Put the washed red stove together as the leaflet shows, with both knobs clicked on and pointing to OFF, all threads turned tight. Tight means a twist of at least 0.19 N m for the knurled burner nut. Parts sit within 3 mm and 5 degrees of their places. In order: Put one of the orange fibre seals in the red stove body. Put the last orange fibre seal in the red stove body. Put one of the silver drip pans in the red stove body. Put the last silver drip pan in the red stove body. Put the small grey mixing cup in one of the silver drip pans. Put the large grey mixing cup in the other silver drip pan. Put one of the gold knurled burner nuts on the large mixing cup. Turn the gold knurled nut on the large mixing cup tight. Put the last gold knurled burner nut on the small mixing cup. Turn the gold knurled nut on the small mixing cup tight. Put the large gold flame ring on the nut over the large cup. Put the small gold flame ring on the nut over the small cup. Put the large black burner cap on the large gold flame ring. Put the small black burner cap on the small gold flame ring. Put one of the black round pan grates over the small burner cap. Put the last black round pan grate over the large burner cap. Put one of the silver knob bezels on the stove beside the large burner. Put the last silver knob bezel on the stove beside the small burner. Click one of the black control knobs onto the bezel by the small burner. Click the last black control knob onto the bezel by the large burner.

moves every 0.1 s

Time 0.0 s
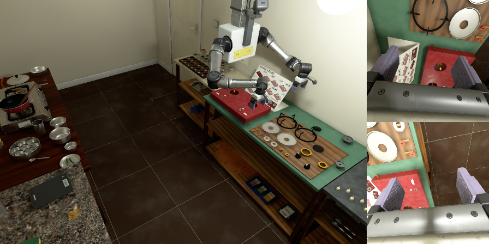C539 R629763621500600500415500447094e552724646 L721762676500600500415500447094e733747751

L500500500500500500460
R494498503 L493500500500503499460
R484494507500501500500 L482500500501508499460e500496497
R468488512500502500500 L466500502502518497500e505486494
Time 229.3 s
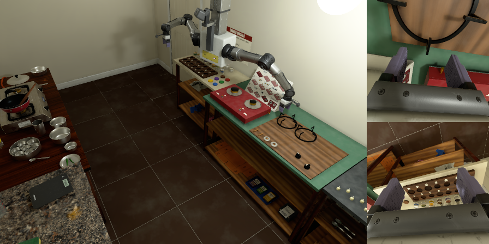C539 R451761897500600500458500591094e507714957 L711821688500600500415500448068e656716703

L498519499500500499460
L498528501500500500460
L499531501
L500530500
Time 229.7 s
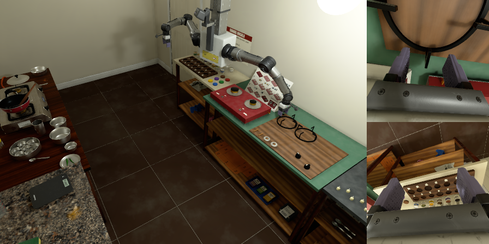C539 R451761897500600500458500591094e507714957 L711833688500600500415500448056e660723704

L500525499499499499462
L500518499
L500512500500500500500
L500505500
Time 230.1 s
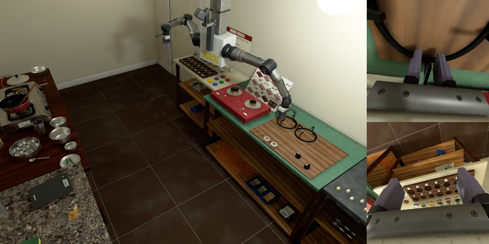C539 R451761897500600500458500591094e507714957 L711840688500600500415500447022e664729706

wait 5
L500500500500500500478
hold
hold
hold
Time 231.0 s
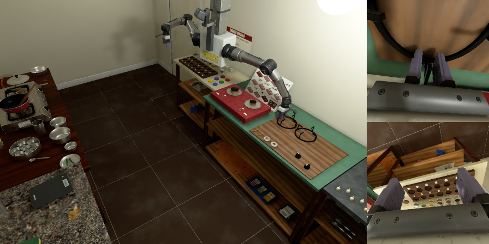C539 R451761897500600500458500591094e507714957 L711840688500600500415500447022e664729706

hold
hold
hold
hold
L500496500
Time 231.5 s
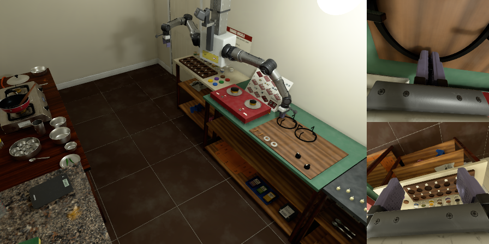C539 R451761897500600500458500591094e507714957 L711840688500600500415500447005e664729706

L500488500
L500474499
L500460499
L491452501500495500500
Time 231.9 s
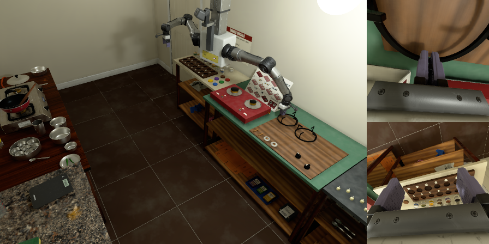C539 R451761897500600500458500591094e507714957 L710830688500600500415500447005e659722704

L476452507500487500500
L460460513500478500500
L451470517500470500500
L447478518500466500500
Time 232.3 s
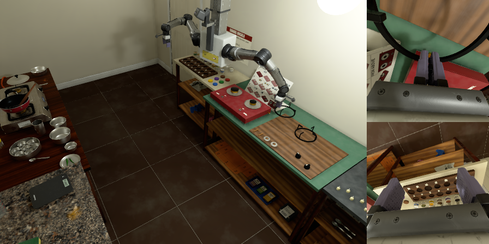C539 R451761897500600500458500591094e507714957 L699815692500600500429500429005e645704701

L447483518500464500500
L447487517500463500500
L448489517500462500500
L447491517500463501500
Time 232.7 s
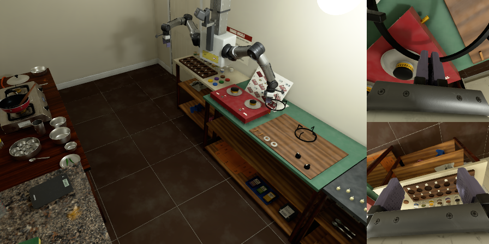C539 R451761897500600500458500591094e507714957 L674807700501600500481500402005e631692701

L446492518500463501500
L444495518500464500500
L442500519500466500500
L447510518501471500500
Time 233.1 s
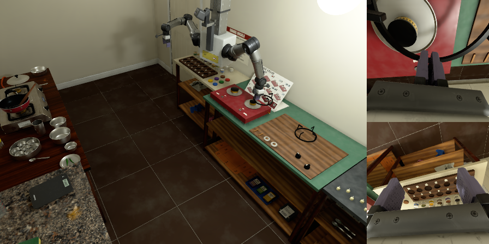C539 R451761897500600500458500591094e507714957 L651805707500600499533499406005e622683704

L458522515501479500500
L472530510501488500500e487529480
L486529505500494500500e497530483
L497520501e504521490
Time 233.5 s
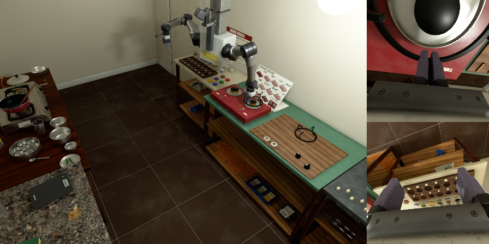C539 R451761897500600500458500591094e507714957 L638816711500600500552500415005e618692698

L501509500e503510496
hold
hold
L501499500
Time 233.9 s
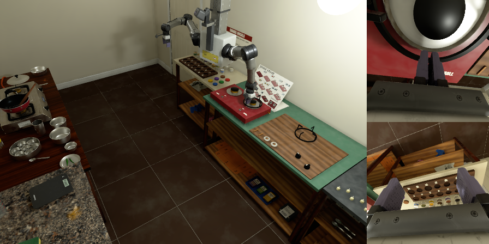C539 R451761897500600500458500591094e507714957 L638819711500600500553500415005e619694697

L501502500
L501509499e506508497
L501513499e508512496
L501513500e504513495
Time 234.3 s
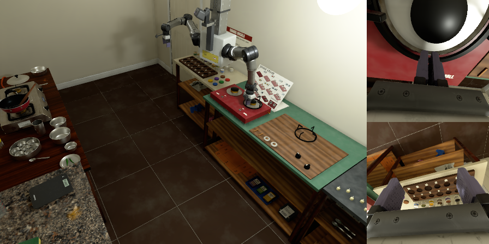C539 R451761897500600500458500591094e507714957 L638821711499600500553500415005e621697696

L500509500
hold
hold
hold
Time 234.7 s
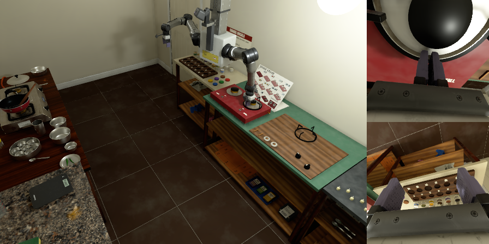C539 R451761897500600500458500591094e507714957 L638824711500600500553500415005e621700695

L501500500500500500517
hold
hold
hold
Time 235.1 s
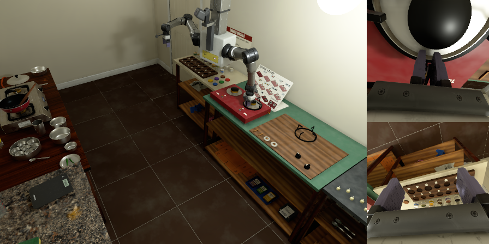C539 R451761897500600500458500591094e507714957 L639824711500600500553500415017e621700695

hold
hold
L500499500
L500491500
L500482500
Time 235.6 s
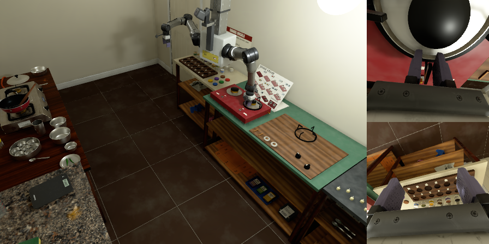C539 R451761897500600500458500591094e507714957 L639823711500600500553500415022e622699695

L502474498
L505472497
L512478492e524472521
L519487487e536481521
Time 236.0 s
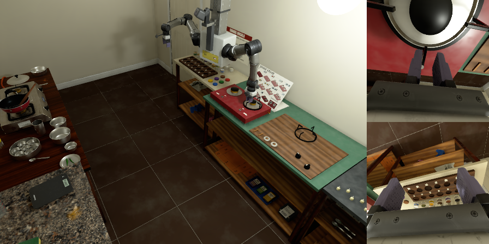C539 R451761897500600500458500591094e507714957 L641813710500600500553500415022e628686703

L523492485e551488526
L524493485e560492532
L526495483e562498535
L528496480e555505532
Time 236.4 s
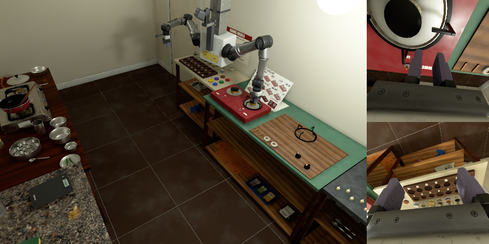C539 R451761897500600500458500591094e507714957 L651810703500600500553500415022e651683716

L530498479e542508525
L534497477e531510519
L543497471e531514519
L551496465
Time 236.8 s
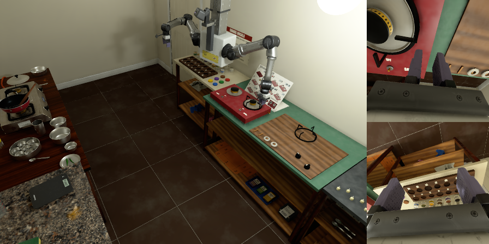C539 R451761897500600500458500591094e507714957 L666809693500600500553500415022e667687726

L554497464
L554499464500501499500
L554502464
L552508464
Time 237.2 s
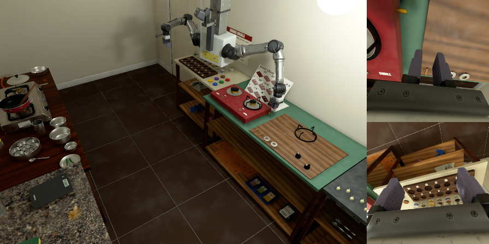C539 R451761897500600500458500591094e507714957 L689808678500600501552501415022e678699729

L548519468
L538527474
L521528485
L508523494
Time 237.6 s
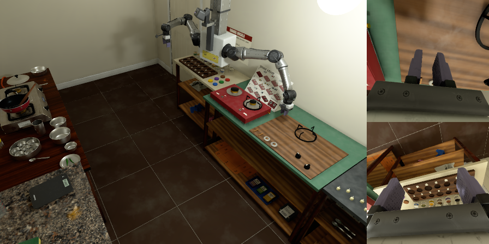C539 R451761897500600500458500591094e507714957 L704817668499600501552501415022e680717723

L502513499
hold
hold
hold
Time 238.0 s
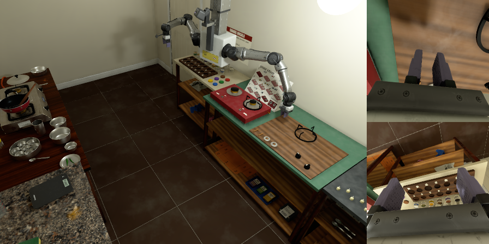C539 R451761897500600500458500591094e507714957 L705821668500600500552500415022e679719722

B501503500
B502511500
B504524500
B507539500
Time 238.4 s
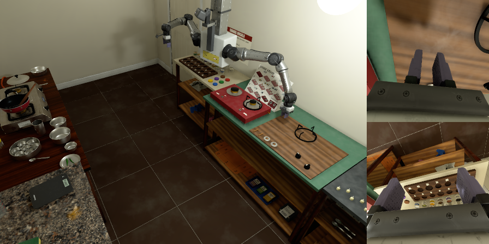C539 R453760894500600500458500591094e509714954 L706821665500600500552500415022e682719718

B509551500
B510558500
B511561500
B511560499
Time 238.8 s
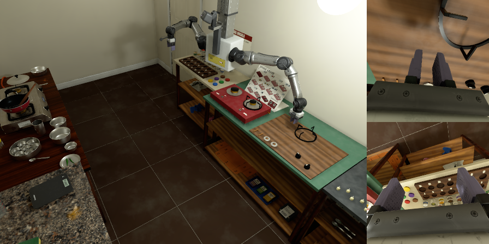C539 R466761874500600500458500591094e521714934 L720821644500600500552500415022e694719698

B509555499
B508546500
B506534500
B503520500
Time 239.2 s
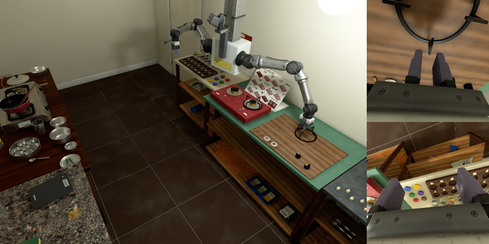C539 R477761856500600500458500591094e532714916 L730820626501600500552500415022e705719681

hold
hold
hold
hold
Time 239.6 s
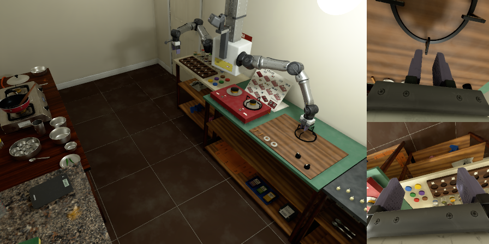C539 R477761855500600500458500591094e533714915 L730821625500600500552500415022e705719680

hold
hold
hold
L499509501
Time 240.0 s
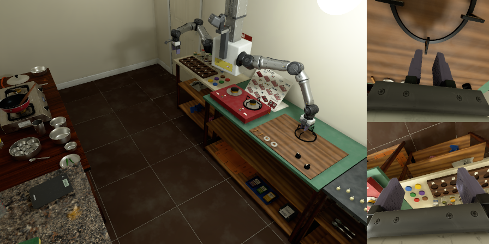C539 R478761855500600500458500591094e533714915 L731821625500600500552500415022e705719680

L499519500
L499528500
L499532501
L499531501500499500500
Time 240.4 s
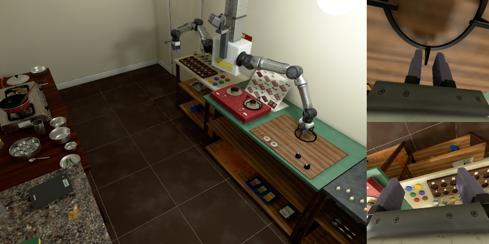C539 R478761855500600500458500591094e533714915 L731831625500600500552500415022e704727676

L499526500
L500518500
L500512500
hold
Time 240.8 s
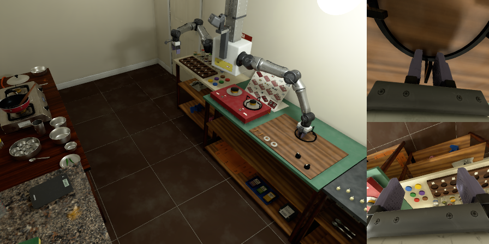C539 R478761855500600500458500591094e533714915 L730839625500600500553500415022e701733672

L500502500
hold
hold
L500500500500500500478
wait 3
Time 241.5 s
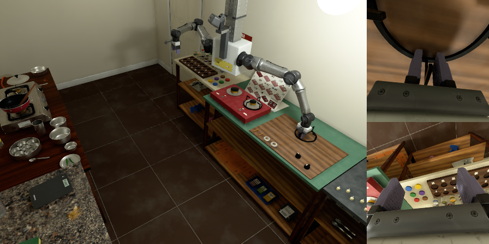C539 R478761855500600500458500591094e533714915 L730840625500600500553500415019e701734672

hold
hold
hold
hold
L500498500
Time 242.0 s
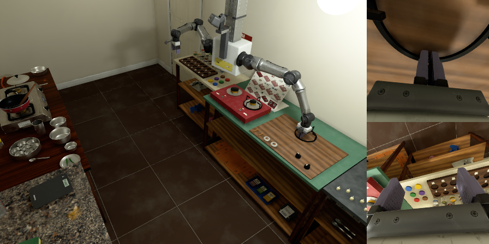C539 R478761855500600500458500591094e533714915 L730840625500600500553500415005e701734672

L500491500
L499481503
L492473514500499500500
L482467526500498500500
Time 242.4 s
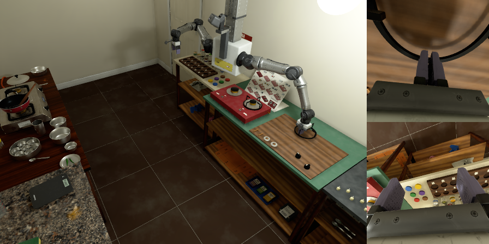C539 R478761855500600500458500591094e533714915 L728832629500600500554500416005e704726676

L472467536500497500500
L466469542500496500500
L463471545501495500500
L463472546501494500500
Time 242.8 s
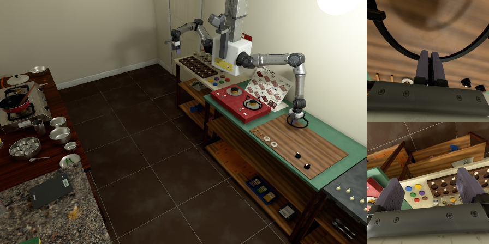C539 R478761855500600500458500591094e533714915 L714819646500600499559499419005e704704684

L464472546501494500500
L464472546501494500500
L465473544501495500500
L467475542501496500500
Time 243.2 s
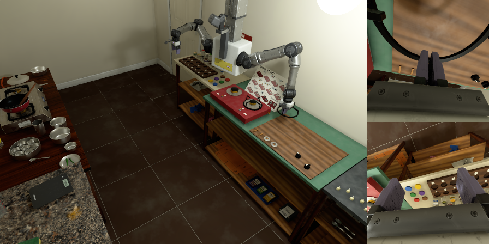C539 R478761855500600500458500591094e533714915 L700809662500600499564499423005e694685686

L475480534500497500500
L483487523500498500500
L492493512
hold
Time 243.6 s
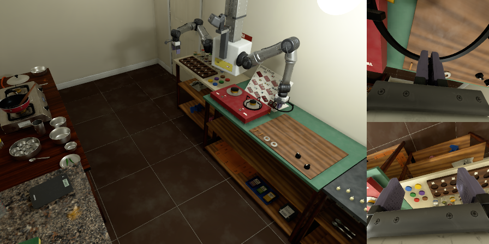C539 R477761855500600500458500591094e533714915 L692803673500600499566499425005e687676687

L500499500501500500500
hold
hold
B500499500
B500495499
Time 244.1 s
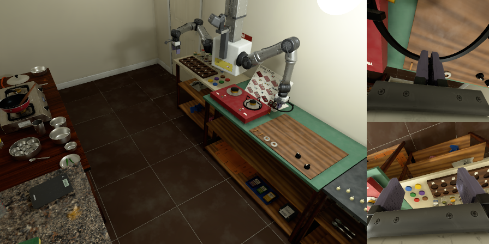C539 R477761855500600500458500591094e533714915 L692803673500600499566500425005e687676687

B498488498
B496480496
B495471495
B494463493
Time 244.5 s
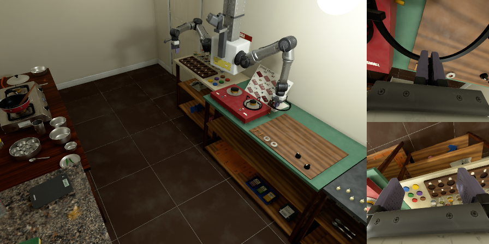C539 R474761863500600500459500591094e530714922 L687803678500600499566500424005e682676693

L499500501 B493456492
B492449490
B491443490
B491438489
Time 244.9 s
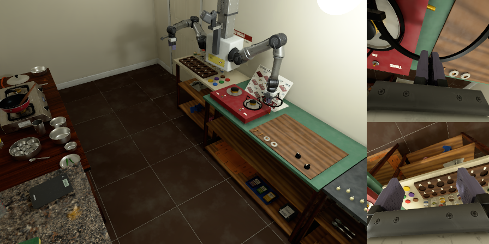C539 R466761880500600500461500592094e523714942 L675803691500600499564500423005e668676709

B491434488
B491431487
B492429487
B493428486
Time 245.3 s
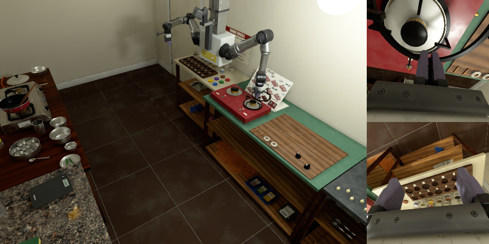C539 R452761913500600500465500594094e512714969 L653803716500600499561500421005e649676730

B493427486
B493428487
B494430487
B496433488
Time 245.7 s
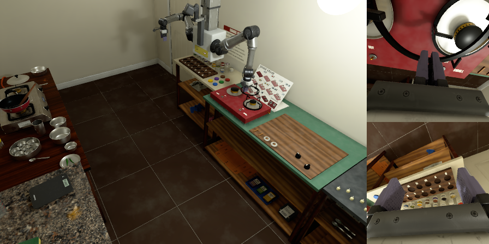C539 R439761944500600500469500595094e501714997 L632803739500600499558500418005e629676753

B497437488
L500499499 B497443490
B497449490
B498455492
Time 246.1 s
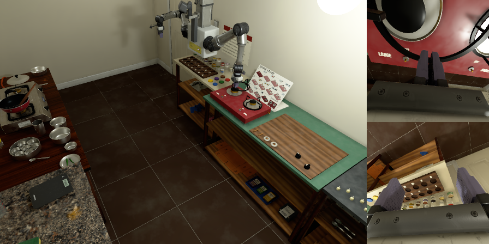C539 R429761968500600500472500596094e493714999 L615803757500600499555500416005e612676772

B499462493
B500470495
B500479496
B500488498
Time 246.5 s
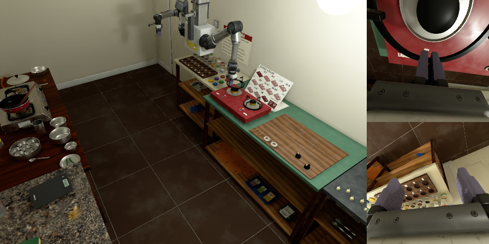C539 R423761981500600500473500596094e488714999 L606803767500600499554500416005e603676782

hold
hold
hold
hold
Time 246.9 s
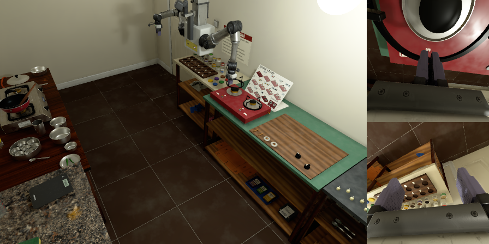C539 R423761982500600500473500596094e487714999 L605803768500600499553500415005e603676783

hold
L499507497
L500515493
L499525492501501499500
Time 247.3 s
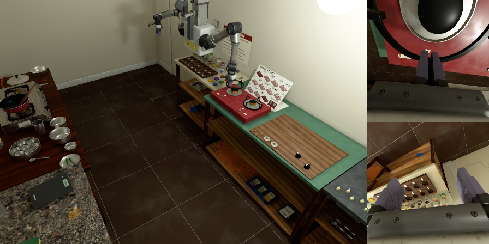C539 R423761982500600500473500596094e487714999 L605806767500600500553500415005e603679780

L499531492
L499529496
L501521498
L501510500
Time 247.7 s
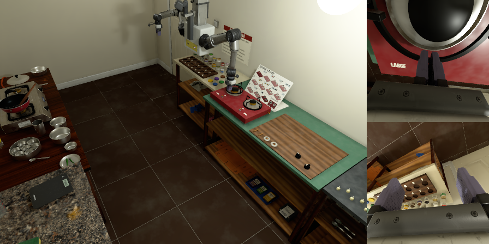C539 R423761982500600500473500596094e487714999 L605818765500600500553500415005e601690771

hold
L500499500
hold
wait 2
L501499499
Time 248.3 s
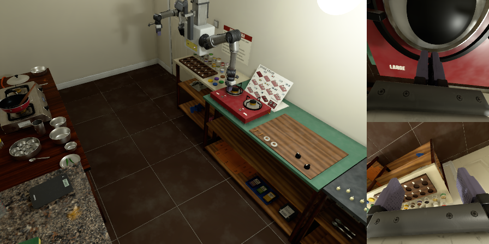C539 R423761982500600500473500596094e487714999 L605819765500600500553500415005e600691770

hold
hold
hold
L501506500
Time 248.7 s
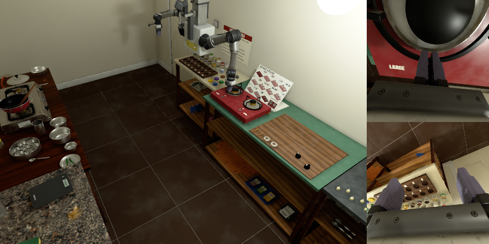C539 R423761982500600500473500596094e487714999 L605819764500600500553500415005e601691770

L502512500
L502514500
L501512500
hold
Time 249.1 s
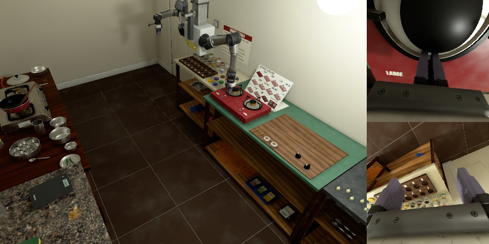C539 R423761982500600500473500596094e487714999 L606824764500600500553500415005e600696767

L500502499
hold
hold
hold
hold
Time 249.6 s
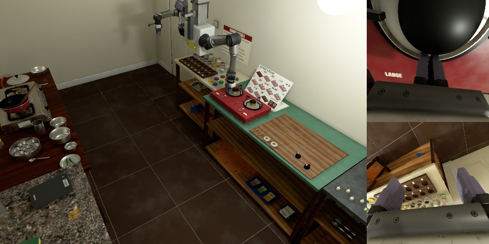C539 R423761982500600500473500596094e487714999 L605825764500600500553500415005e600697767

L500500500500500500540
L500500500500500500540
L500500500500500500540
L500500500500500500540
L500500500500500500540
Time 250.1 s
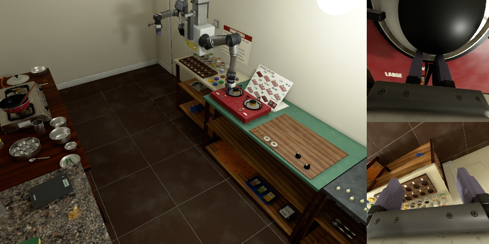C539 R423761982500600500473500596094e487714999 L605825764500600500553500415025e600697767

L500500500500500500540
L500500500500500500533
hold
hold
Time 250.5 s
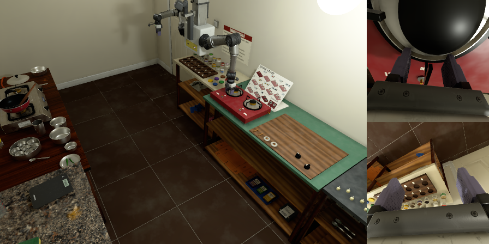C539 R423761982500600500473500596094e487714999 L605825764500600500553500415056e600697767

hold
hold
hold
L500495500
L500487500
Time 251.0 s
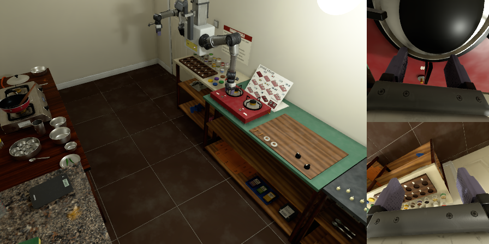C539 R423761982500600500473500596094e487714999 L606823764500600500553500415067e600696767

L500480500
L500476500
L507475493500499500500
L517477481500497500500
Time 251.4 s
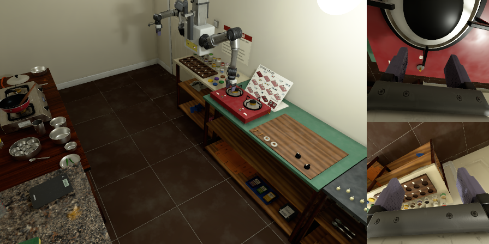C539 R423761982500600500473500596094e487714999 L606815763500600500553500415067e603687774

L528483470500494500500
L535489463500492500500
L537494461500491500500
L536496461500491500500
